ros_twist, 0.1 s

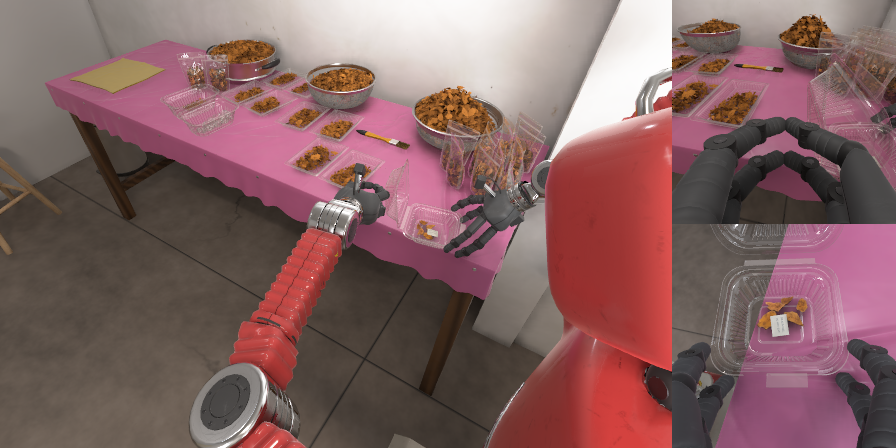R 313 -479 778, 60 15 -79, 24 -97 0, 126, tips 19 -76 146, 18 67 146, -18 60 148, -18 -59 148. L 506 -395 860, 15 -90 -40, -99 -17 0, 0, tips 18 7 146, 18 -6 146, -18 -6 146, -18 7 146. Camera 209 220 1414, 39 -61 -69, -84 -54 0

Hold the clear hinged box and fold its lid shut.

right_twist: {linear: {x: 0.000, y: 0.000, z: 0.000}, angular: {x: 0.00, y: 0.00, z: 0.00}}
right_gripper: {position: 0.113}
right_thumb: {thumb_x: 0.000, thumb_y: 0.000, thumb_z: 0.000}
right_index: {index_x: 0.000, index_y: 0.000, index_z: 0.000}
right_middle: {middle_x: 0.000, middle_y: 0.000, middle_z: 0.000}
right_ring: {ring_x: 0.000, ring_y: 0.000, ring_z: 0.000}
left_twist: {linear: {x: -0.164, y: -0.049, z: 0.068}, angular: {x: -0.16, y: -0.04, z: -0.23}}
left_gripper: {position: 0.000}
left_thumb: {thumb_x: 0.000, thumb_y: 0.000, thumb_z: 0.000}
left_index: {index_x: 0.000, index_y: 0.000, index_z: 0.000}
left_middle: {middle_x: 0.000, middle_y: 0.000, middle_z: 0.000}
left_ring: {ring_x: 0.000, ring_y: 0.000, ring_z: 0.000}
